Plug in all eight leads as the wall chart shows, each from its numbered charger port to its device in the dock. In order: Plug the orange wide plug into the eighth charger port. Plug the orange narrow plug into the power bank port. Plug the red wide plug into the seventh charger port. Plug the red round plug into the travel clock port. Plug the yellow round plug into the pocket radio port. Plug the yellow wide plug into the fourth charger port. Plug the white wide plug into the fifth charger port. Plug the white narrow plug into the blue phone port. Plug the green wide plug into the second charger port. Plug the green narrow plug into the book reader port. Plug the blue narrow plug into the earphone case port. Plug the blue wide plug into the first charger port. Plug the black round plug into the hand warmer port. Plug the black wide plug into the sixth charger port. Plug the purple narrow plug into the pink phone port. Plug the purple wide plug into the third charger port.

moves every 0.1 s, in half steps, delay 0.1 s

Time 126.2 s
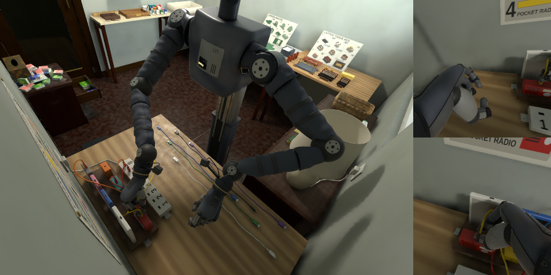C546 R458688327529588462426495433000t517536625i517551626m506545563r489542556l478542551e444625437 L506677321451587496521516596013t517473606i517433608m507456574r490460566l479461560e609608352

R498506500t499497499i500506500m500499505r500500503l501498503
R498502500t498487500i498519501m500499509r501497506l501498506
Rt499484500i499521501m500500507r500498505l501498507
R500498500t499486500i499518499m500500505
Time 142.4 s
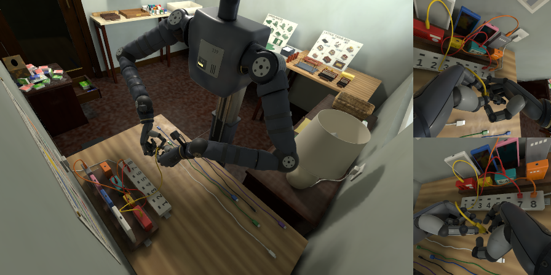C546 R468675392577550461437549439018t517523606i517570608m506544574r490541564l478540557e413621497 L468669388448540576555447565000t515464625i516445626m507455563r490457556l478458551e586632357

R466518530499508514500r500499501 L504502470490502499500e501480480
R473506516498514526500l501500501 L495506478480504499500e491492489
R476500508498518530500l501500501 L489508483474506500500
R474500506498518530500 L487510481470508500500
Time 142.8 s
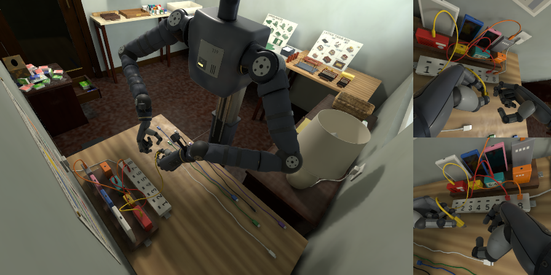C546 R461679397570557457430542442018t517524606i517570608m506543574r490540566l478540559e415622504 L468669382450546573555452568000t515464625i516445626m507455563r490457556l478458551e586629354

R472500504498518530500 L485512481468508500500
R470498504498518530500 L481514479468506500500
R468500504498518532500e516518503 L481516479468506498500
R466500504496518532500e516518499 L481516481468508500500
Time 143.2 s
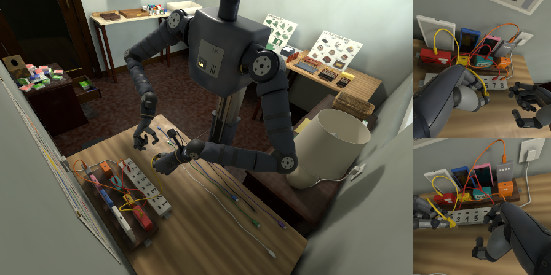C546 R455679398549569448416524452018t517524606i517570608m506543574r490540566l479540560e419627507 L465673377454562564559468574000t515464625i516445626m507455563r490457556l478458551e582631354

R468500504496518530500 L483516481466508500500
R468500502498518530500 L480518477466506500500
R468500502498518530500 L472524470468506500500
R468502502498520532500 L465534462468508500500
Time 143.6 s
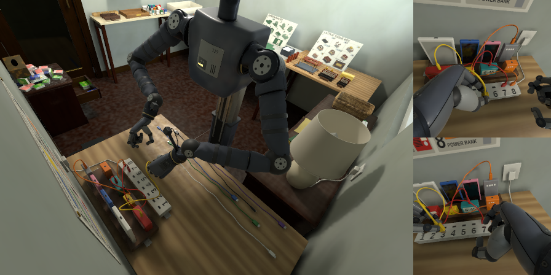C546 R446679398525577441407502463018t517524606i517570608m506543574r490540566l479540560e423631507 L461677372458576549563486576000t515464625i516445626m507455563r490457556l478458551e577633354

R468504502498520532500 L465538460470508500500
R468502502498518530500 L469538462472506500500
R470502504498516528500 L478542473480504499500
R474502504498516528500 L487548485488502499500
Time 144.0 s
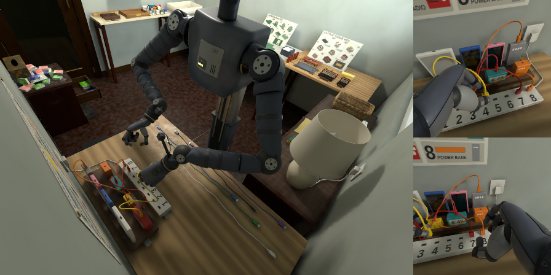C546 R438679399499578438405480476018t517524606i517570608m506543574r490540566l479540560e427636505 L454685364460585534567502574000t515464625i516445626m507455563r490457556l478458551e570635355

R480502501497512522500e509512485 L494548494494500500500e487514513
R486500501499508514500 L498542498496500500500
R492500501498504506500 L500526500
R498500500 L502510500498500500500
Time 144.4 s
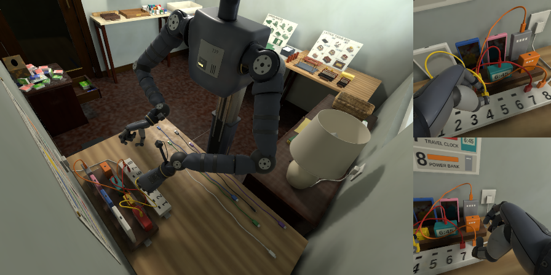C546 R433679399481576437408465485018t517524606i517570608m506543574r490540566l479540560e429638503 L453695361461588529568507573000t515464625i516445626m507455563r490457556l478458551e567638358

hold
hold
L502502500500500506500
L502506500501502512500
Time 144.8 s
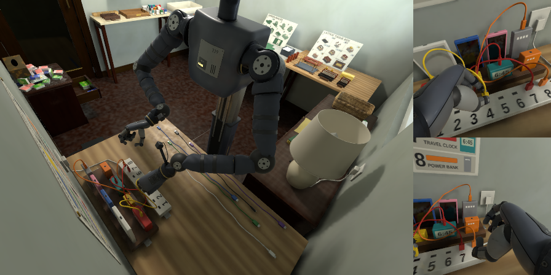C546 R433679399480575437408464486018t517524606i517570608m506543574r490540566l479540560e429638503 L453696361461588528568507573000t515464625i516445626m507455563r490457556l478458551e567639359

L504508498501502514500
L504508498501500512500
L502508500
L500510502
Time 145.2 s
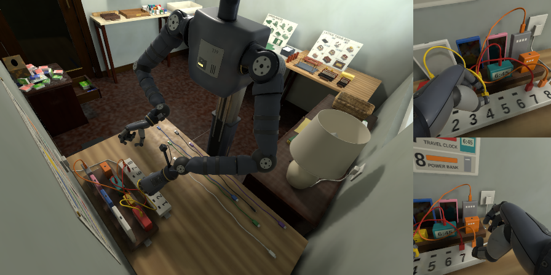C546 R433679399480575437408464486018t517524606i517570608m506543574r490540566l479540560e429638503 L453697361454584529568513572000t515464625i516445626m507455563r490457556l478458551e570641361

L500508500
L500508500
L502508500
L502510502
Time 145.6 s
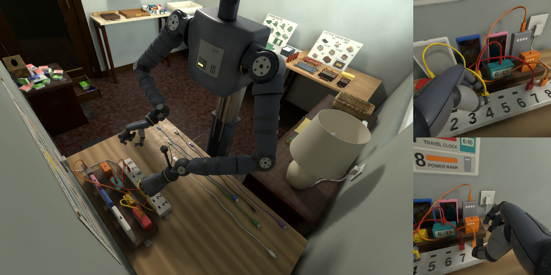C546 R433679399481575437408464486018t517524606i517570608m506543574r490540566l479540560e429638503 L453699361453584529568513572000t515464625i516445626m507455563r490457556l478458551e570642362

L502510500
hold
hold
hold
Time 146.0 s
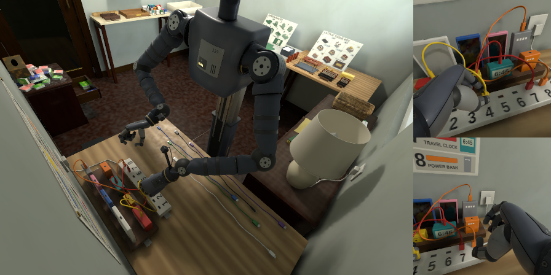C546 R433679399480575437408464486018t517524606i517570608m506543574r490540566l479540560e429638503 L453699361453583529568514572000t516464625i516445626m507455563r490457556l478458551e570642363

Lt501479492i504520491m500500501r500500501
L502508500t502472488i505528487
L504512500t503471487i506528486
L504518502m500500499r500500499
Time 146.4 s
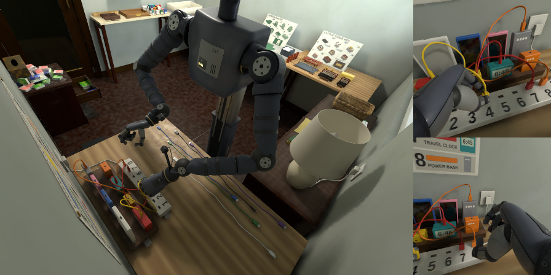C546 R433679399480575437408464486018t517524606i517570608m506543574r490540566l479540560e429638503 L453699361453583529568514572000t516463625i516445626m507455563r490457557l478458551e570642363

L506522502
L506524500
L506526500
L506528500
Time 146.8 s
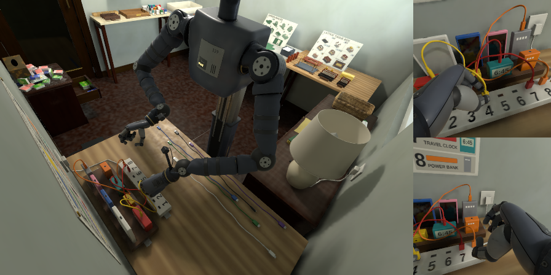C546 R433679399480575437408464486018t517524606i517570608m506543574r490540566l479540560e429638503 L453700361452583529568514572000t517462624i516445626m507455563r490457556l478458551e570642364

hold
hold
R508504499506498500500t500504500i501497500 L502514502
R516506503510494499500t500503500i501497499m500500499 L502508500t501482492i504519491m500500502r500501502l500501501
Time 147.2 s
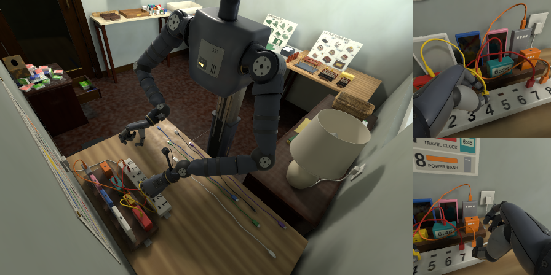C546 R433679399480575437408464486018t517524606i517570608m506543574r490540566l479540560e429638503 L454701361452583529568515572000t517462624i516445626m507455563r490457556l478458551e570643364

R526506504514490499500i500497500m499500500 L502506500t499499498i501502497m500501507r500501504l501501502
R532508506516488499500t500502499i500497499m500500499 L500506500t498511500i499489499r500502508l501502507
R537510508518488499500t500507498i501493497m500500497r500500497l500500498 Lt498512501i499487500m499501508
R539508508518488499500t500499500i500499500m500500501r500500501l500499500 L502500500t499512501i499487501r500501505
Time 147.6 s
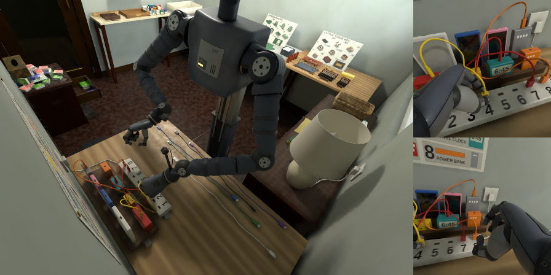C546 R438681400485581443409466477013t517527606i517566608m506543574r490540566l479540560e430639503 L453702361453583529568513572001t516465624i516442625m507456569r490459561l479460554e570643364

R539508508520488499500t500498501i500502501m500500502r500500501 Lt500505500i500495500l500500502
R539510508520488499500i499504502l500500501e497500486 L502496498t500501500m500500502
R539510508518486499500 L512478493t500499500m500500501r500500501
R539508508518486499500 L525456486i499501500
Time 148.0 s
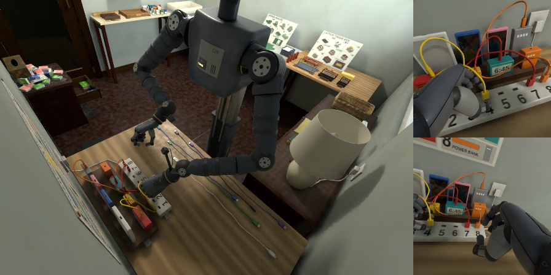C546 R447683403489588454411471464012t517527606i518566608m506543574r490540566l478539559e430639501 L454702361453584529568513572016t515475624i516431625m506457574r490460565l479460559e570643364

R539510510520488499500 L541442485
R541510507520488499500 L552434491502500500500e556456462
R541510507518488499500 L552432505506498498500e552454467
R539510508518488499500 L543434513508496495500
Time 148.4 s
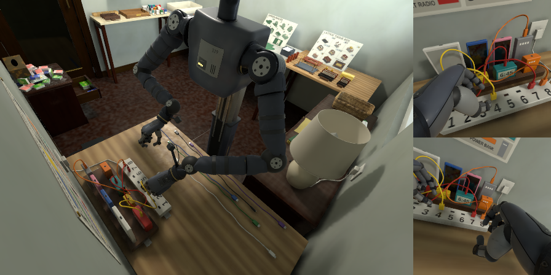C546 R455686405494594466415477452013t517527606i517567608m506543575r490540566l478539560e431640498 L462690359453584529568513573015t515474625i515431625m506457574r490460566l479460559e580636358

R537510508520488499500 L525446520515490489500i500501500
R537512508520486497500 L512458523523484484500
R532514506518486497500 L502464528527482482500
R532516506518488499500e504504476 L500466530527482480500
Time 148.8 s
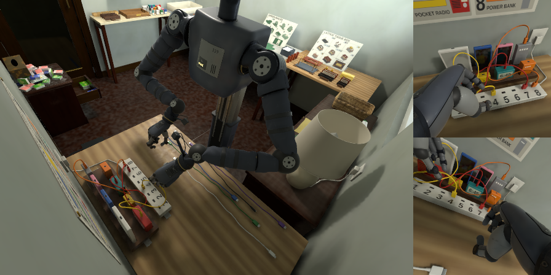C546 R463688407497598479420485442013t517527606i517567608m506543575r490540566l478539560e433642494 L468678363456583534562501578015t515474625i515432625m506457574r490460566l479460559e585631354

R539522508516490499500 L498464532527482480500
R543530509514490499500 L498464532527482482500
R545540511512492499500 L498464532527482482500
R543544509510494499500 L498464534527482480500
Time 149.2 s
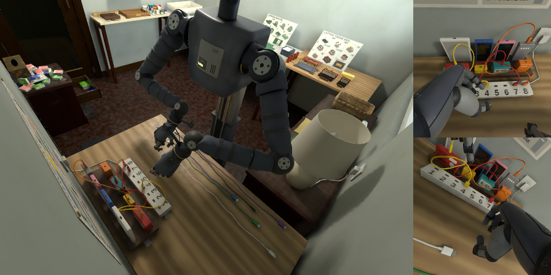C546 R471693409499600491425493434013t517527606i517567608m506543575r490540566l478539560e435644490 L468671370462581545550477584015t515474625i515432625m506457574r490460566l479460559e579631353

R537542508510494499500 L498464534527480480500
R531538508508494499500e517510487 L500466534527480482500
R524530504506496500500 L498464532525482482500e460502497
R518522503504498500500 L498464532525482482500e456500497
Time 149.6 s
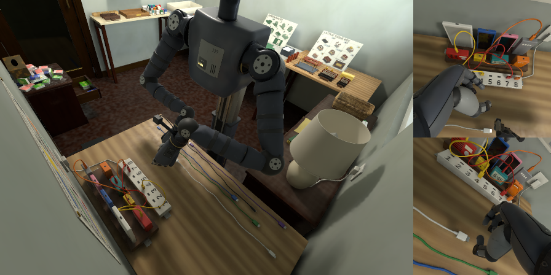C546 R479702412500600498428498431013t517527606i517567608m506543575r490540566l478539560e441647487 L468663378464575555533455583015t515474625i515432625m506457574r490460566l479460559e571633353

R510512503 L498466532525482482500
L500470530523484482500
L499476522519488487500
L499484516513492491500
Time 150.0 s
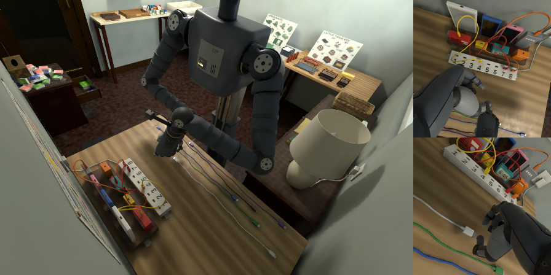C546 R482705412500600500428499430013t517527606i517567608m506543575r490540566l478539560e442648487 L468656384465569564515437576015t515474625i515432625m506457574r490460566l479460559e562634353

L501492508
hold
hold
L500500500
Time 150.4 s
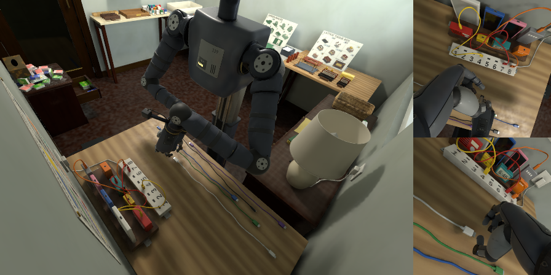C546 R482705412500600499428499430013t517527606i517567608m506543575r490540566l478539560e442648487 L468653387466566567510432573015t515474625i515432625m506457574r490460566l479460559e560634354

R500502498
R504522496500498500500
R506540494502498500500
R506542496
R504534496
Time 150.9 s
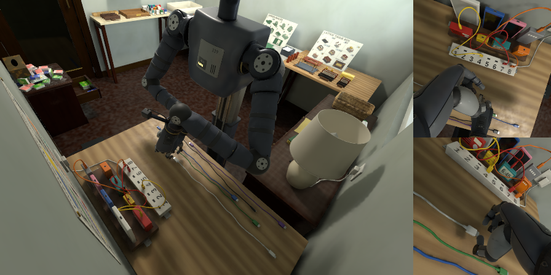C546 R482709412500600500429500429013t517527606i517567608m506543575r490540566l478539560e444649486 L468653387466566566510432573015t515474625i515432625m506457574r490460566l479460559e560634354

R504526498
R502522500
R500514502
hold
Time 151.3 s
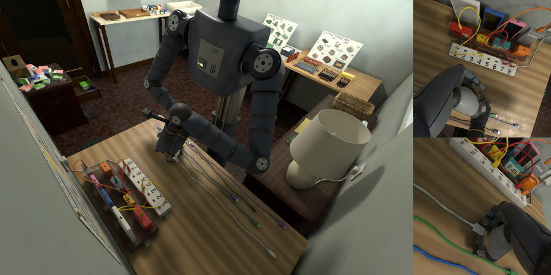C546 R483715411500600500429500429013t517527606i517567608m506543575r490540566l478539560e446650486 L468653387466566566510432573015t515474625i515432625m506457574r490460566l479460559e560634354

hold
Rt500505500i501495500
hold
R500500500i501495500
Rt500502500i500495500
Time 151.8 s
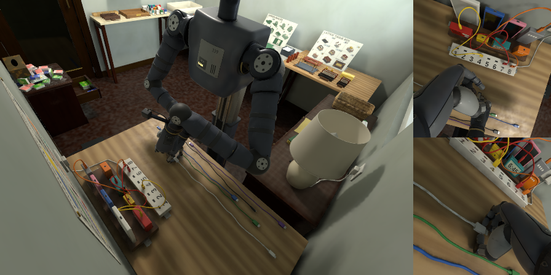C546 R483716411500600500429500429008t517530606i518563608m506543574r490540566l478539560e446650486 L468653387466566567510432573015t515474625i515432625m506457574r490460566l479460559e560634354

Ri500497500
Rt500499499i500499499m500500499
Rt501502498i501497498m500500497r500500498l501500498
Rt501504497i501495497r500500497
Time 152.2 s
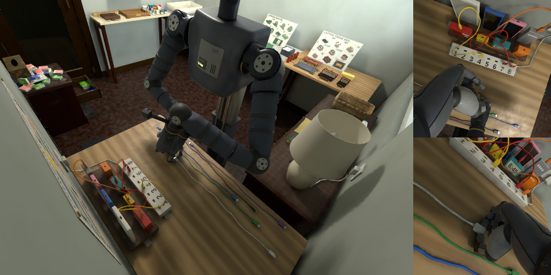C546 R483716411500600500429500429006t517531606i518561608m506543574r490540566l478539559e446650486 L468653387466566567510432573015t515474625i515432625m506457574r490460566l479460559e560634354

Rm500500497r500500497l501500497
Rt500505498i501493497m500500497r500500497
Rm500500497r500500497l501500498
Rm500500497r500500497l501500498
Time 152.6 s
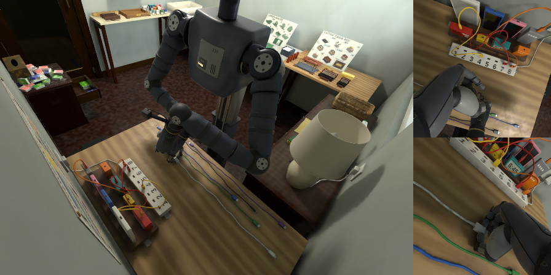C546 R483716411500600500429500429004t518532606i518560608m506543570r490540562l479539556e446650486 L468653387466566567510432573015t515474625i515432625m506457574r490460566l479460559e560634354

R500488500i501493497m500500497r500500497l500500498
R496468498498502498500e486494499
R490442499492508499500m500500497r500501497l500500498e480492505
R484420497482518497500e483492517
